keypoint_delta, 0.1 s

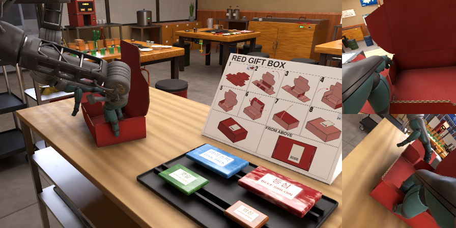R -183 400 854, 12 99 2, -45 4 89, 4, tips 16 38 124, 22 58 123, 6 57 122, -10 44 55. L -300 391 1039, 38 90 -21, -71 14 -70, 96, tips -29 14 106, 21 -130 107, 4 -130 108, -13 -130 105. Base. Camera 1262, 0 37 93, 100 1 0

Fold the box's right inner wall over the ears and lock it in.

R505497488484502527488498519t504534482i500492497m500494497r500499502 L500501501498500499498502499t501499501i499503502m500500500r500501501 B500500500
